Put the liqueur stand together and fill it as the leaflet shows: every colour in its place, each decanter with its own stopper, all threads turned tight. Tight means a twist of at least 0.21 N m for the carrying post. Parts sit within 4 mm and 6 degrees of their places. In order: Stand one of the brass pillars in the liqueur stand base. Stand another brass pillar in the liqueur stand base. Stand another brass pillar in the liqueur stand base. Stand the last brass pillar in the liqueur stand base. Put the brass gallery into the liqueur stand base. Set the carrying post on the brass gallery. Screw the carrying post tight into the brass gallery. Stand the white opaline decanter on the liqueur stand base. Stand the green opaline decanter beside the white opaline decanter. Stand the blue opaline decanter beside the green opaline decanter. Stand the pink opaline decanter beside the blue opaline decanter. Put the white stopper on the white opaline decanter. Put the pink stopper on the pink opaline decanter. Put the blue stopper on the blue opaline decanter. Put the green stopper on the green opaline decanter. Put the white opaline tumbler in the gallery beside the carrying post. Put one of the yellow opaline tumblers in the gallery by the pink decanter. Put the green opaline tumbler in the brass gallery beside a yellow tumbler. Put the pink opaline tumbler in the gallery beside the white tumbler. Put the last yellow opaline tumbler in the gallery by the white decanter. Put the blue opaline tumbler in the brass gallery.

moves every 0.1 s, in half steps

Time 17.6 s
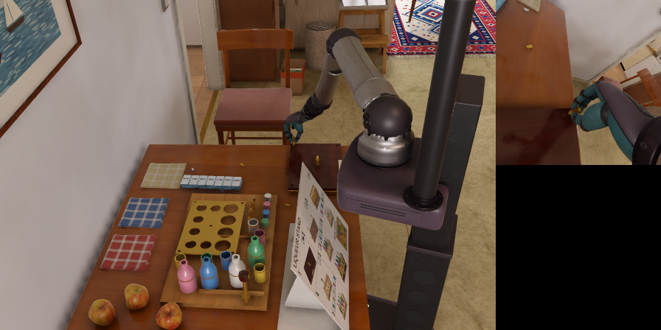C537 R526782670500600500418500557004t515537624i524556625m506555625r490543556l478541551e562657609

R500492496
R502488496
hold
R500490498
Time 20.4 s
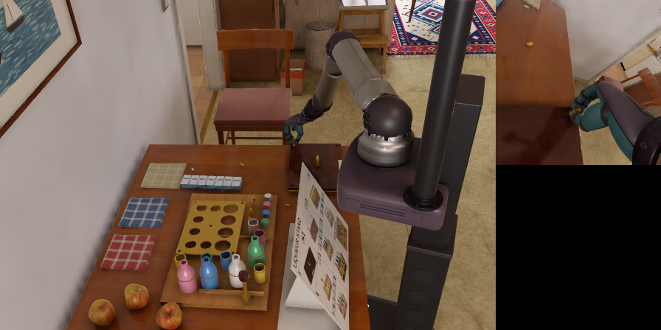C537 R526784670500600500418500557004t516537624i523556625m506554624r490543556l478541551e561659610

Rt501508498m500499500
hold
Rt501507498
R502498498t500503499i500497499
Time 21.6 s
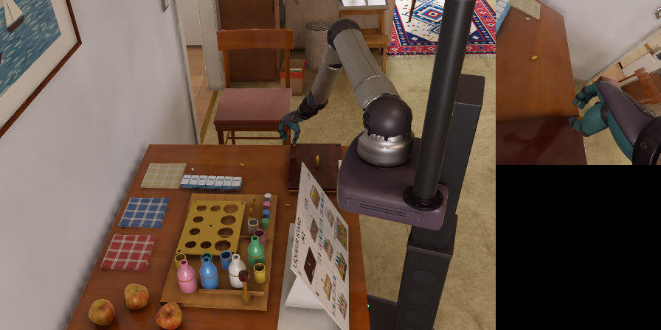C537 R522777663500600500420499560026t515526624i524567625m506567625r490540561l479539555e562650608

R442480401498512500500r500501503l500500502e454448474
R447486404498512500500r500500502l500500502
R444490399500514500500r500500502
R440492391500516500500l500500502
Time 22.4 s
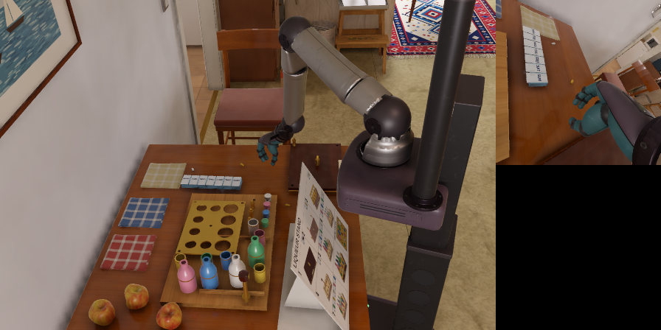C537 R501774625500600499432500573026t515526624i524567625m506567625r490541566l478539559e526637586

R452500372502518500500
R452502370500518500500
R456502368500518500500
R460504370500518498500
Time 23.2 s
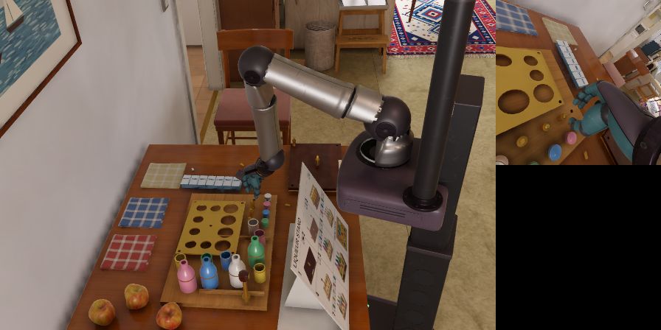C537 R486776582500600500448500586026t515526624i524567625m506567625r490541566l478539559e499638544

R495516467
R497510486
R500502498
hold
hold
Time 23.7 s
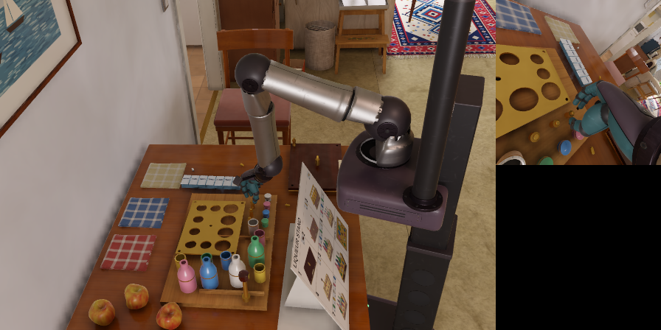C537 R486778579500600500449500586026t515526624i524567625m506567625r490541566l478539559e497641539

hold
hold
R502500502
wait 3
R502520502t500504500i500496500m500495500
R502538502
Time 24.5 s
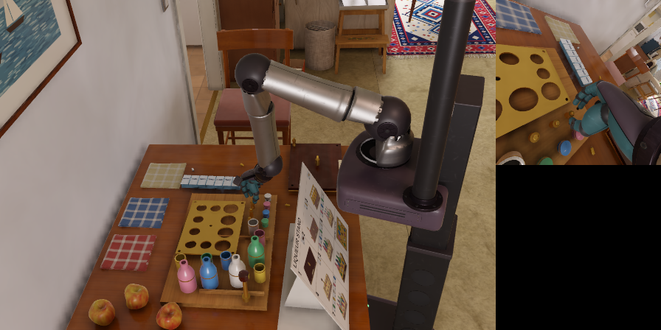C537 R486778579500600500449500586025t515527624i524567625m506566625r490541566l478539559e497641539

R504542500m500495500
R502530500t500503501i500496501m500495500
R502514500t500503501i500496501m500495500
Rt500503500i500495500m500495500
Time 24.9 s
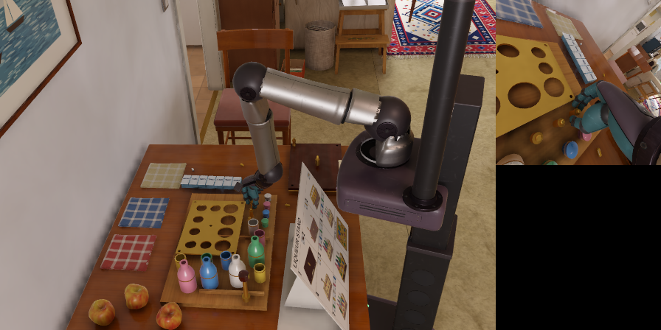C537 R486784579500600500449500586016t515530624i524562626m507560626r490541566l478539559e495647540

Rt500506500i500493500m500494500
Rt499506500i500493500m500494500
Ri500493500m500494500
R502500500t500503499i500497499m500498499
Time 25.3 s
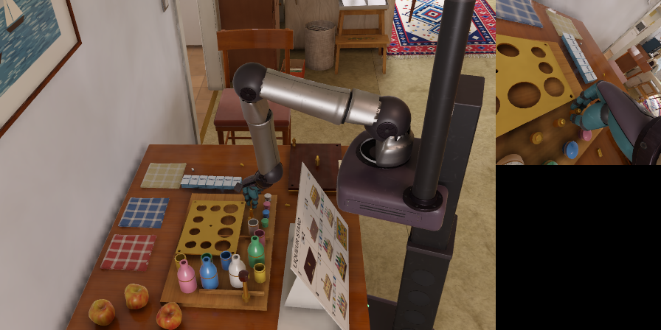C537 R486785579500600500449500586006t515534625i524555627m507554627r490541566l478539559e495647540

Rt501508497i499497498m499496497r500500499l501500499
R502498500t501513495i498496497m499495496r500500497l501500497
R502478502t501510497i499497499m499496498
R503456510500498500500t501508497i499496498m500496498r500500497
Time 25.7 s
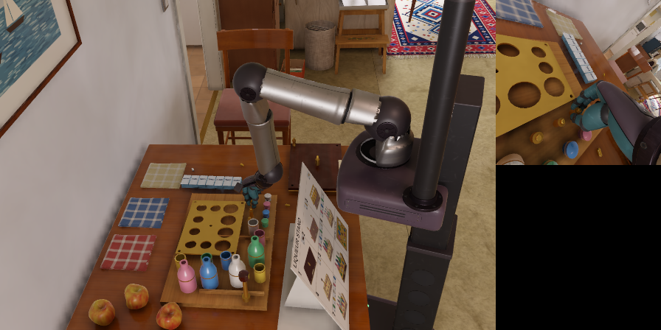C537 R486784579500600500449500586004t516536624i524555626m506554625r490540563l479539557e496647540

R511446539500494500500t500507498r500500497l501501497
R520448572500490500500
R536462597500486500500r500500497
R550476606500484500500i499496499r500500497l500500498
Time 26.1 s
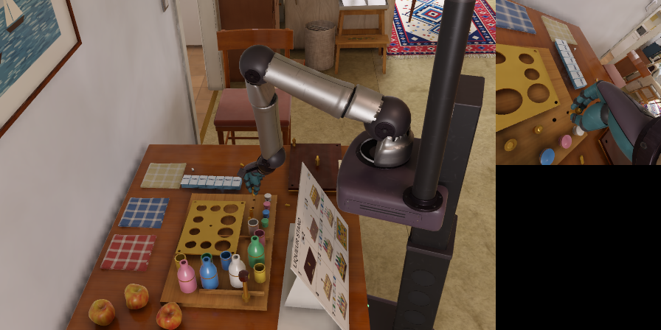C537 R488776589500600500445500584004t516535624i524555625m506554625r490540560l479540554e501638550

R571488598500482500500
R588494585500482502500
R603498562498482502500r500501498l500501499
R609500543498484502500
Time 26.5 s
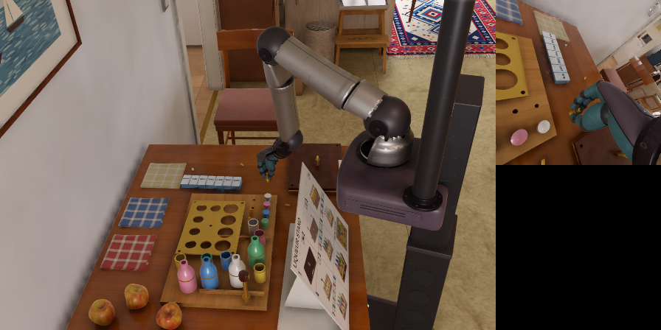C537 R500774604500600500437500578004t516535624i524555626m506554625r490540558l479540553e513637572

R603504522500486500500
R590506507500488500500r499502499l500501499
R568514499500490500500
R550516498500492500500
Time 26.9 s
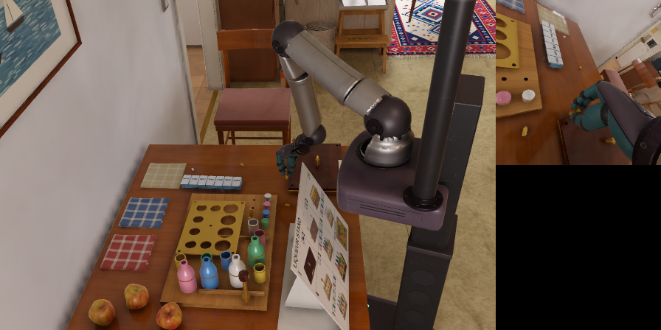C537 R518775608500600500430500572004t516535624i524555626m506554625r490542556l478541551e521638583

R528514496
hold
hold
hold
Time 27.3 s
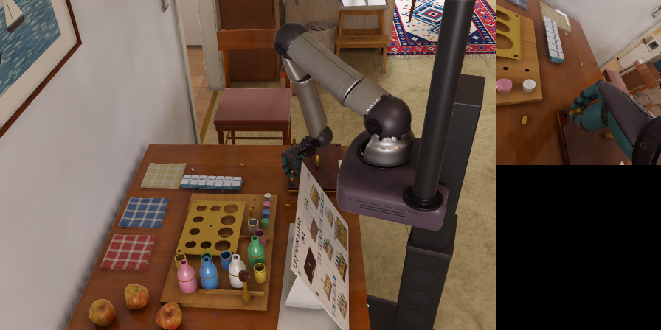C537 R522777608500600500429500570004t516535624i524555626m506554625r490543556l478542551e523641585

R502500500
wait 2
R502508498
R502514498
R502516496
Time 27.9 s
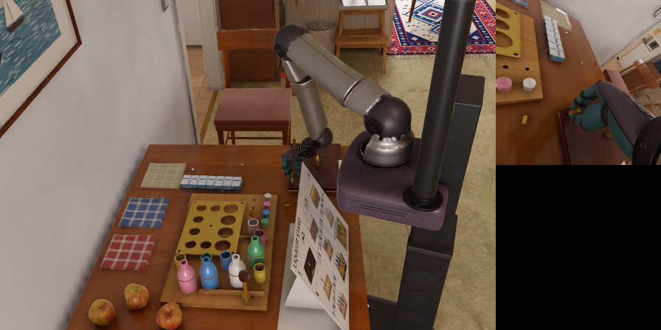C537 R522779607500600500429500570004t516535624i524555626m506554625r490543556l478542551e522642586

R502510498
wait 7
R502500498
hold
hold
R500500498
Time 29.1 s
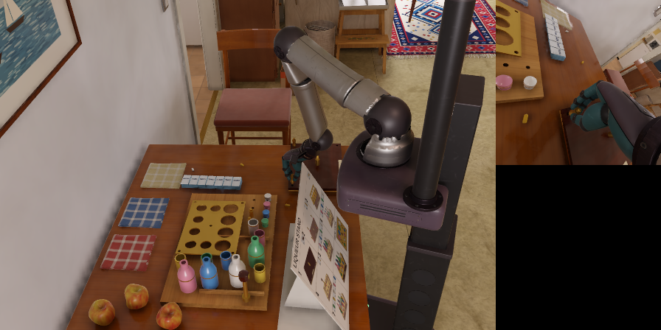C537 R522780607500600500429500570004t516535624i524555626m506554625r490543556l478542551e522644586

R500502498
R500504498
R502508498
R502508498
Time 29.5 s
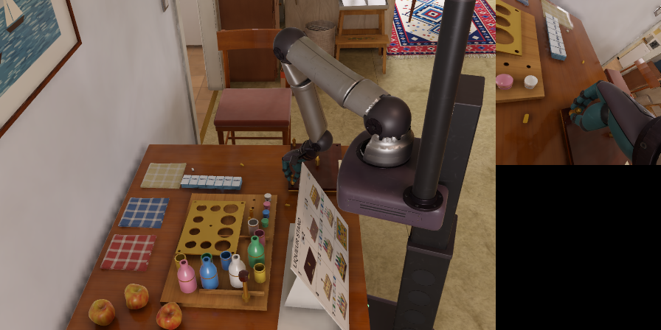C537 R522781607500600500429500570004t516535624i524555626m506554625r490543556l478542551e522645586

R502510498
R500508500
R500508500
R502508498
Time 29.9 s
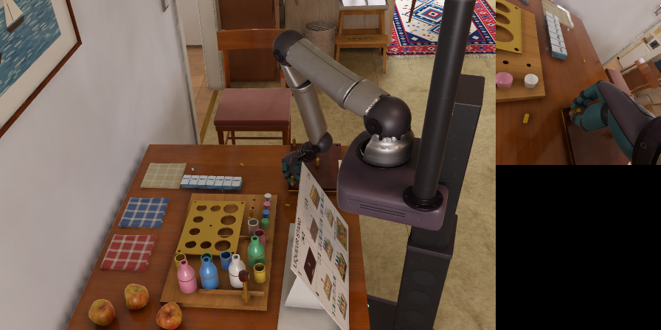C537 R522783607500600500429500570004t516535624i524555626m506554625r490543556l478542551e521647587

R502510498
R502508498
R502508498
R502506498
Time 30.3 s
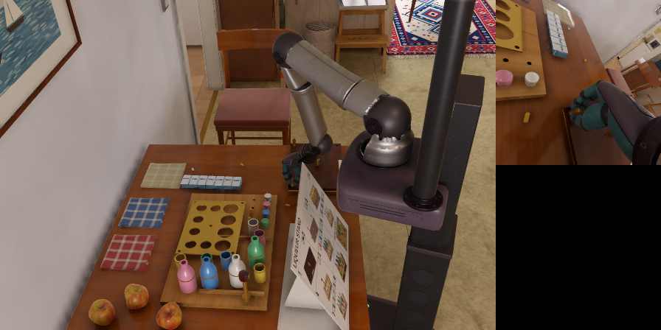C537 R522785607500600500429500570004t516535624i524555626m506554625r490543556l478542551e521648587

hold
Rt500509497i499495498
Rt500510497m500495498
R502498500t500512496i498494498
R502498498t500511496
hold
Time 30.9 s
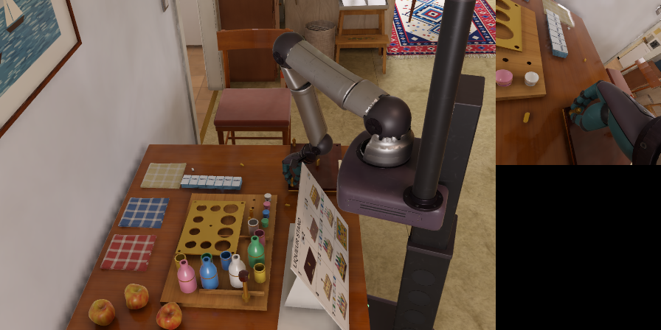C537 R522785607500600500429500570004t516536624i524555626m507554625r490543556l478542551e521649587

Rm499494497
hold
hold
Rt500509497i499495498m500495498
R502496498t500504499i500498499m500498499
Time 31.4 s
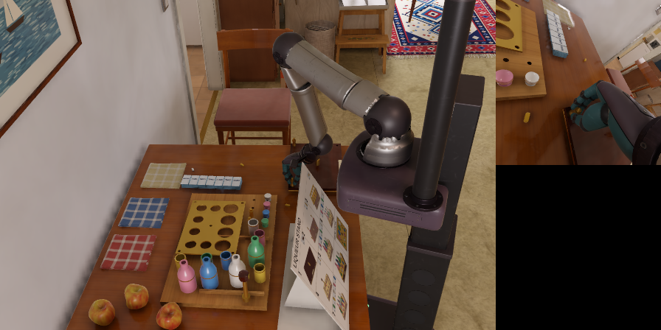C537 R522785607500600500429500570004t515536624i524555626m506554625r490543556l478542551e521649587

R502494498t500499500i500501500m500501500
R500488498t500497500i500503500m500503500
R490468497500502500500t500495500i500505500m500505500
R476450496500504500500t500489500i500511500m500513500r500499502l500499501
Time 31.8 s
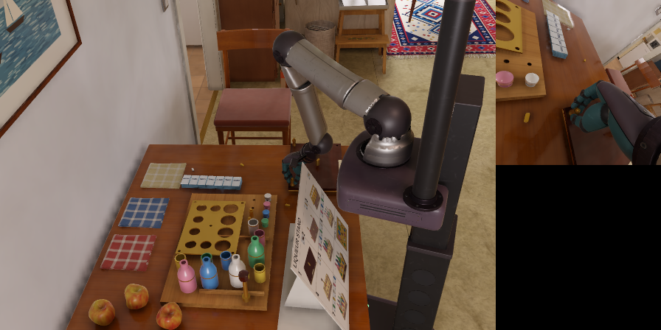C537 R522783607500600500429500571010t515533624i524559626m506557625r490543556l478542551e521647586

R445440488500510500500r500498506l501498505
R415444479500516500500t500496500m500507500r500499505l500499504
R393458461500520500500i500502500r500499503l500499503
R386472447500522500500r500500502l500500502
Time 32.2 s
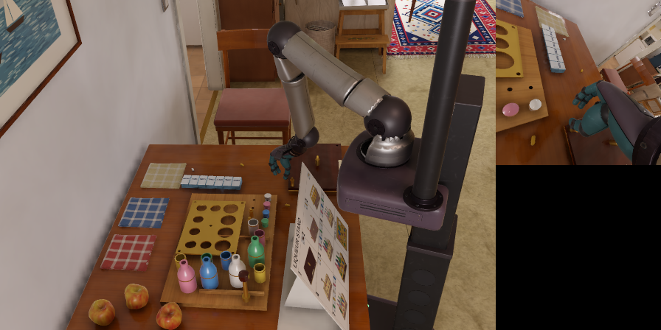C537 R509773604500600500435500576027t515525624i524568626m506567625r490541561l478540555e516636575

R392484423500522500500r500500502
R403492408500522500500r500500502l501500502
R422500392500522500500r500500502
R439506385500522500500r500500502l500500502
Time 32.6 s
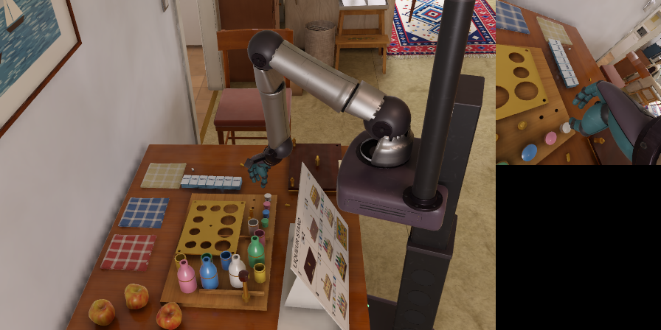C537 R491771589500600500446500584027t515526624i524568626m506567625r490541564l479540558e504634553

R461514389500520500500
R476520402500518500500l500500501
R490528429502514500500r500499501
R495532456
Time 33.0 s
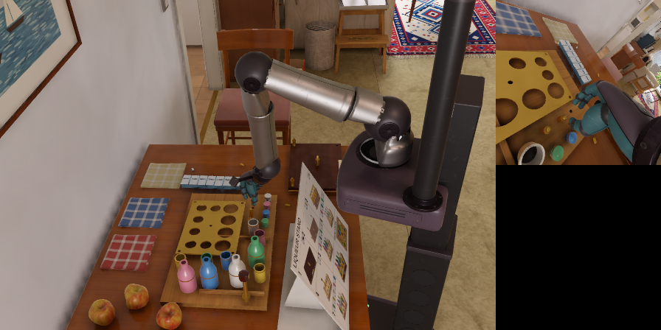C537 R485775571500600500456500590027t515526624i524568626m506567625r490541565l478540559e498637530

R500524480500504500500
hold
R502502498
hold
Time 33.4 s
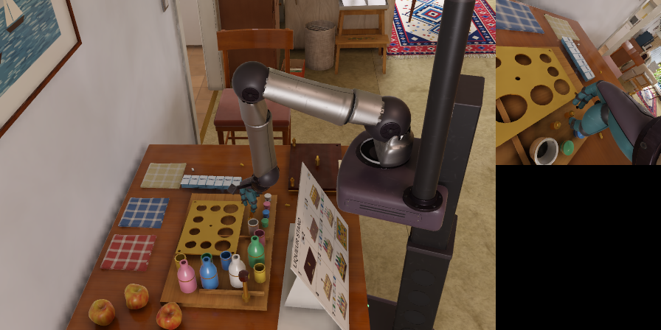C537 R485778569500600500457500590027t515526624i524568626m506567625r490540566l478540559e496640527

hold
R502518500t500504500i500493500m500495500
R502536502
R502542502t500504500i500493499m500495500
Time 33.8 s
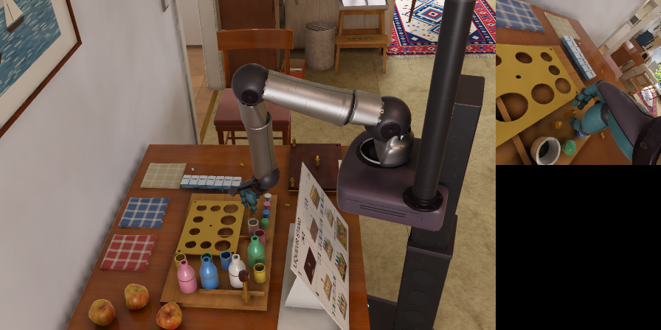C537 R485779568500600500457500590022t515528624i524565626m506565625r490540566l478540559e495643528

R502530502t500504500i500493499m500495500
R502516500i500494500m500495500
Rt500503500m500495500
Rt500504500i500495500m500494500
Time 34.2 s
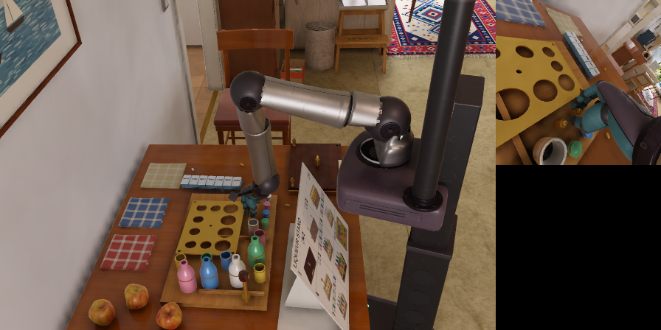C537 R485785568500600500457500590010t515532624i524556626m506558626r490540566l478540559e494647528

Ri500494500m500494500
Rt499504500m500499499
Rt500503499i499498499m500498498
Rt500508497i498498498m500496497r500500498l501500499
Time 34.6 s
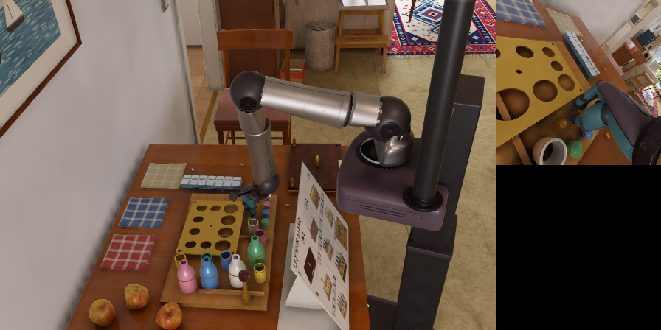C537 R485785568500600500457500590005t515534625i524552626m506556626r490540566l478540559e494647528

Rt501508497r500500497l501500497
Rt501507498
R504498502t501507498i499496498m499494498r500500497
R504498504r500500497l501500498
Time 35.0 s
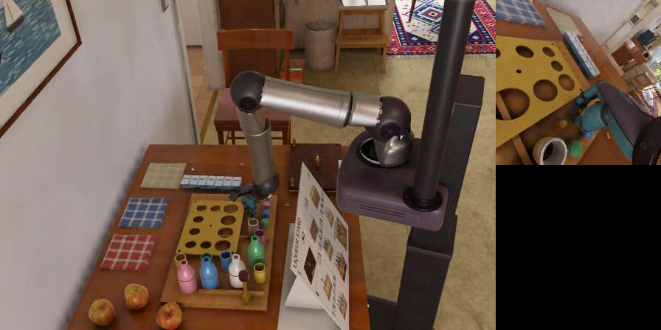C537 R485785568500600500457500590004t516535624i523553625m506556625r490540563l479540556e494647528

Rt500507498i499496499l501501498
Rm500495498r500500497l500501498
hold
Rr500501497l500500498
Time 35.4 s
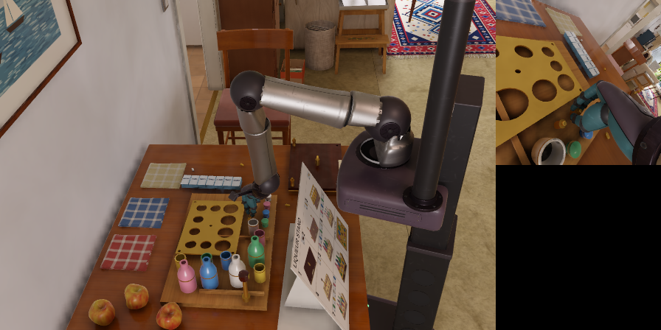C537 R485785569500600500457500590004t516535624i523553625m506555626r490540560l479540554e494647529

hold
R502486502
R504464502t499507498r500501499l500501499
R507440517500496500500
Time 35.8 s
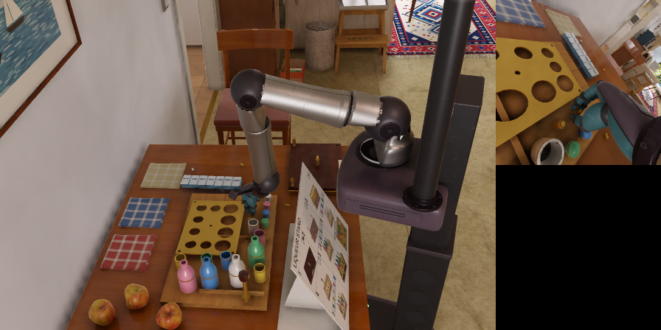C537 R485783569500600500457500590004t516535624i523552626m506555626r490541558l479541552e495645529

R515426539500488500500
R527426570500480500500r499501499
R539438593500474500500
R550452606500470500500
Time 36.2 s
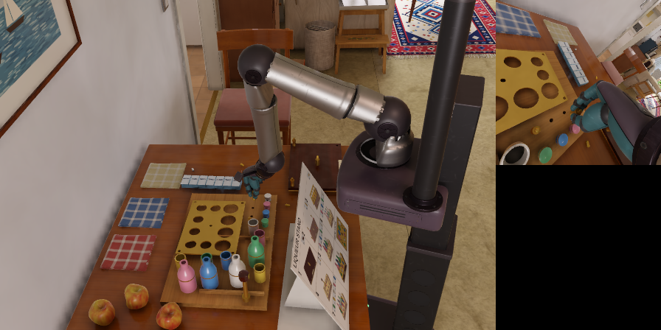C537 R488771579500600500449500586004t515535624i523552625m506555626r490542557l478541552e501633541

R560466607500468500500
R568474606500466502500
R578480598500466502500
R591486591500466502500
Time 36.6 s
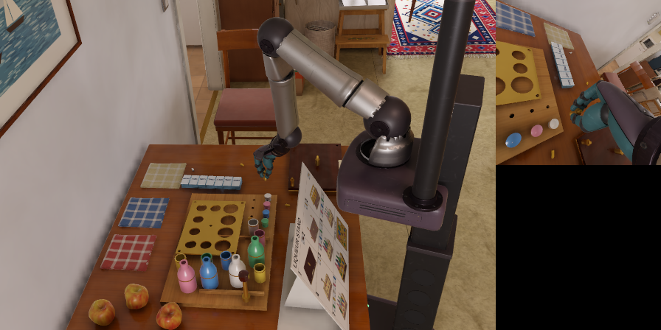C537 R499766597500600500433500574004t515535624i523552625m506555626r489542557l478541552e514628566

R600490580500466500500t500509497r500501499l500500499
R609494567498464500500t500510497i499496498m500494497
R616498551498464500500i499495498e601502588
R624502534498464500500i499496498
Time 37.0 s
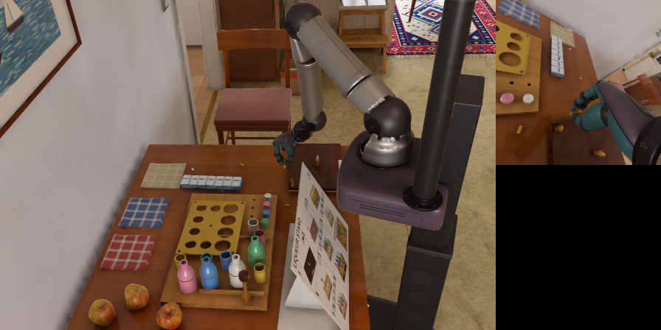C537 R515764609500600500420500560003t515535624i523552625m506555626r490543556l478542551e532626585

R627506514500466500500
R627508498500466502500t499509498i499497499
R627512486500466502500t499507498m500495498
R624518476500466500500i500497499
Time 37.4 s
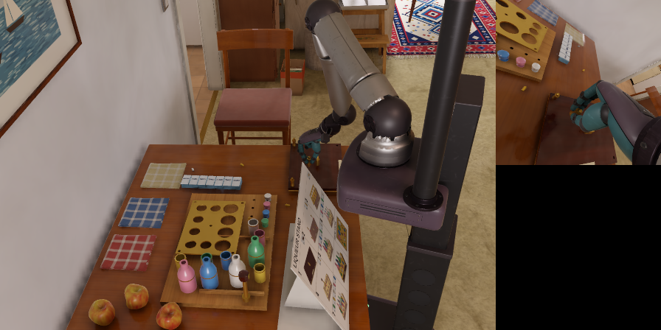C537 R537766612500600501409500542004t515535624i523553625m506555626r490543556l478542551e546630595

R619524467498466500500
R605530464498470500500t500508497m499494497
R589534467498474500500t499507498i499498499
R566540473500482500500
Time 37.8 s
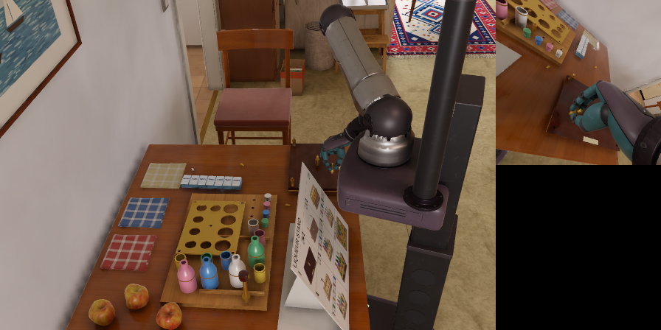C537 R558771606500600500402500522003t515535624i524552625m506555626r490543556l478542551e556637603

R542542481500488500500
R521536488t500507498m500495498
hold
hold
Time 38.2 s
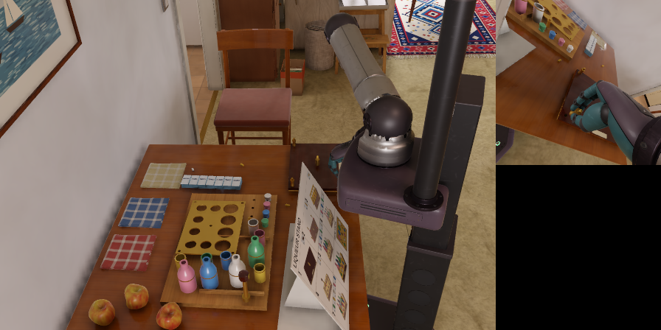C537 R564777604500600500401500517004t515535624i524552625m506555626r490543556l478542551e559645606

R500500500
hold
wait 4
R500498496
hold
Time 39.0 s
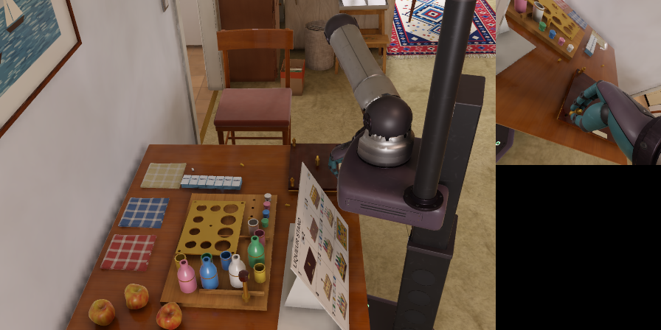C537 R564777604500600500401500517004t515535624i524552625m506555626r490543556l478542551e559645606

hold
hold
R500508496
R500516494
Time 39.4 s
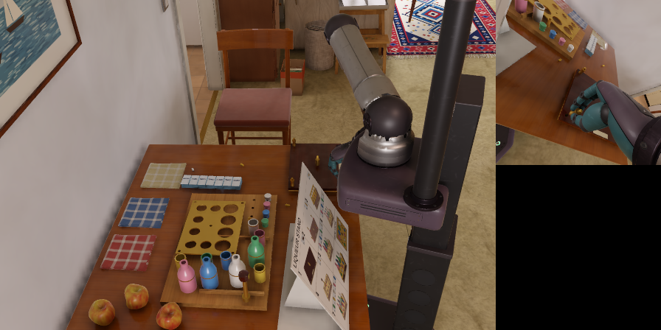C537 R564778604500600500401500517004t515535624i524552625m506555626r490543556l478542551e559645606

R500518496
R500512498
hold
hold
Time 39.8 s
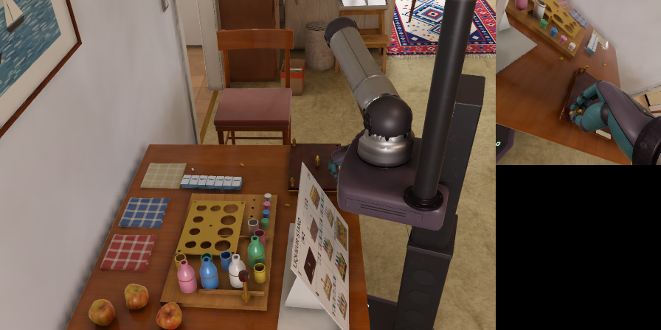C537 R564780604500600500401500517004t515535624i524552625m506555626r490543556l478542551e559648607

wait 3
R500500498
R500502498
R502506498
R502508498
R502510498
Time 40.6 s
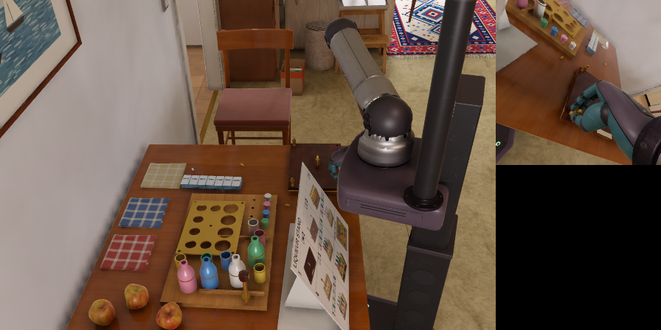C537 R564781604500600500401500517004t515535624i524552625m506555626r490543556l478542551e560649607

R500510498
R500510498i500499500m500494497
R500508498
R500508498
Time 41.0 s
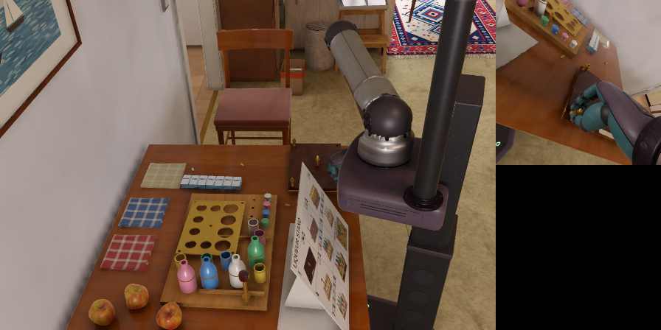C537 R564783604500600500401500517004t515535624i524553625m506555626r490543556l478542551e560651608

R500508498
R500508498
R502508498
R502506498
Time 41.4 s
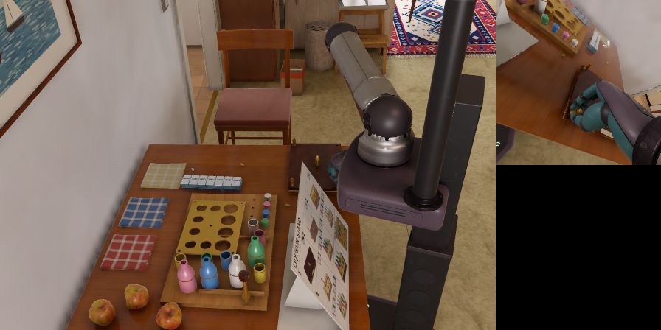C537 R564785603500600500401500517004t515535624i524553625m506555625r490543556l478542551e560652608

hold
R500498498t500509497i499497499m500493497
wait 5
Rt499508498i499498499m499494497
R502498498t500503499i500499500m500497499
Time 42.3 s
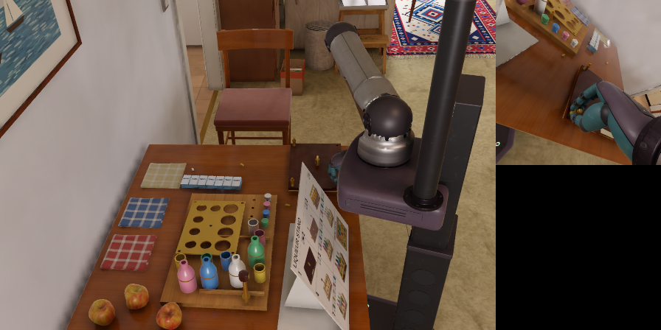C537 R564785604500600500401500517003t516535624i524552625m507555626r490543556l478542551e560652608

R502494498t500499500i500501500m500501500
R500488498500502500500t500497500i500503500m500503500
R494468500500508500500t500496500i501506501m500505500
R484450503500518500500t500489500i501511500m500513500r500499504l501499503
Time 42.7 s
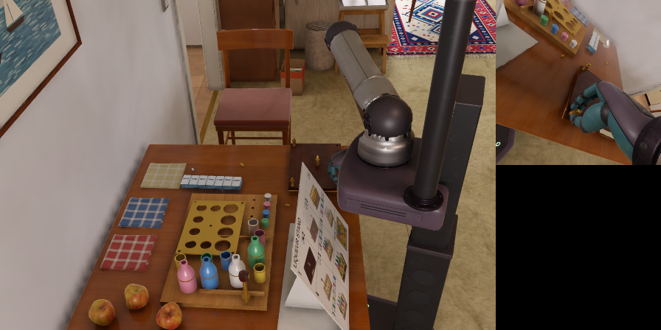C537 R564783603500600500402500518010t516532624i524556626m507558626r490543556l478542551e560650608

R465438509500530500500i500513500
R445438514500540502500t500495500i499509499m500506499r500498507l501498506
R428448516500544500500t500501500
R418456518500546500500r500500503l500500503
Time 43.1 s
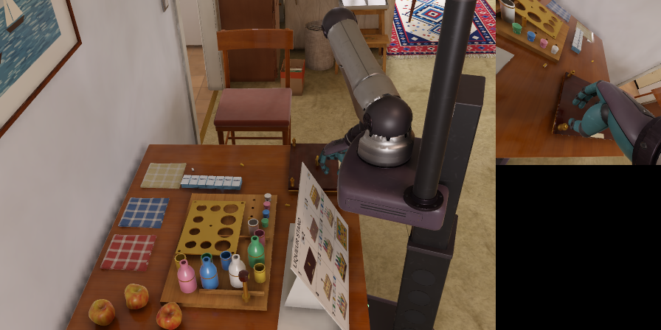C537 R555772606499600500408500539028t516524624i524567625m507568625r490541562l479539556e556638603

R413466515500546500500r500500502l500500502
R409472511500546500500r500500502l500500502
R407478505500546500500
R408482501500546500500r500500502
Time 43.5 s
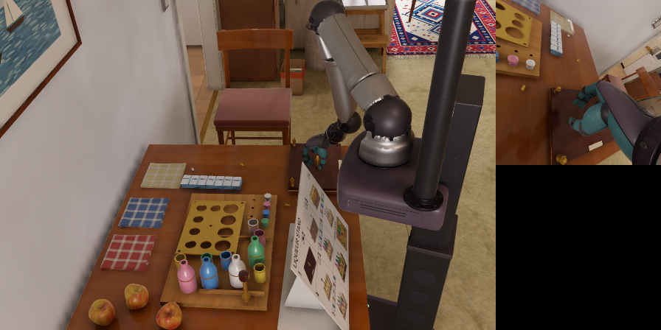C537 R540767608500600499422500563027t516526624i524568625m507568625r490541565l478539559e546630596

R408486495502546500500t499500500
R407488489502546500500
R407492479502546500500
R410492473500546500500
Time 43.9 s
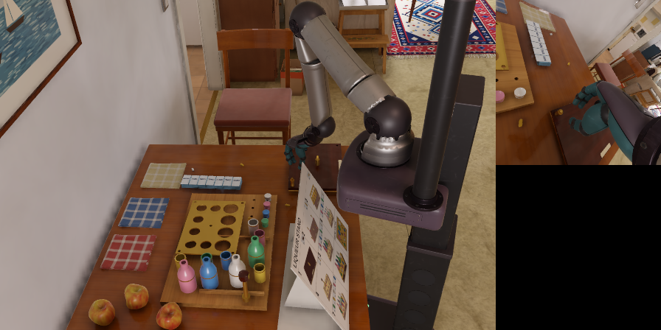C537 R523765607499600500443500582027t515526624i524568625m507568625r490541566l478539559e531627585

R415496463500546500500
R417496457500546500500
R422500448500546498500
R426500442500546498500
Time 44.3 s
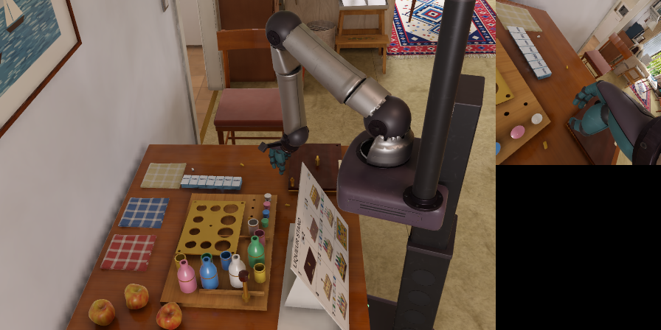C537 R508765600499600499467500594027t515526624i524568625m507568625r490541566l478539559e515626566

R433502437502546498500
R441502433502544500500
R445504429502542500500e446524345
R451506430500542500500e472514399
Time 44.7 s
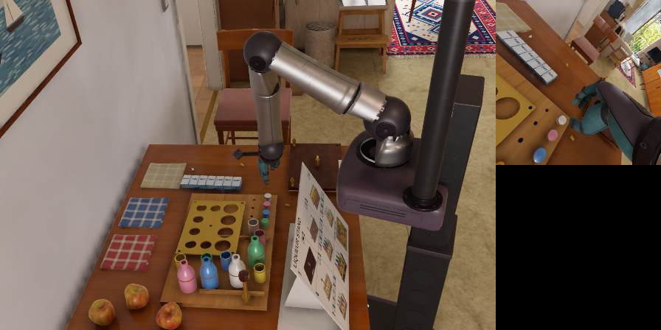C537 R497765589500600500493500600027t515526624i524568625m507568625r490541566l478539559e503629540

R456510426500542500500e488508453
R462512421500544500500
R468516417498546500500
R471520413498548500500
